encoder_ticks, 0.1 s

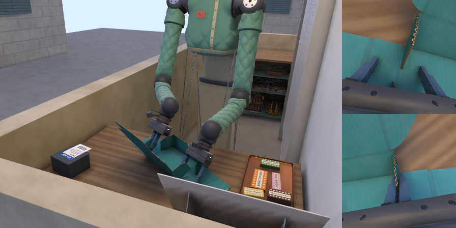R joints 25 -1 -38 78 -13 -80 57, 834 49 54, 51 -18 -84, -33 -95 1, 4. L joints 20 6 2 76 19 -65 -26, 901 289 18, 52 -19 -83, -35 -94 0, 89. Torso joints 944. Base. Camera 1795 709 709, -80 -46 -39, -51 86 2
2328,2035,1620,2936,1895,1135,2693,4,2276,2113,2069,2909,2262,1309,1754,89,944,0,0,2048

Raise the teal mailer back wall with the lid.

2320,2033,1618,2928,1899,1148,2692,5,2270,2108,2072,2898,2261,1341,1753,90,942,0,0,2048
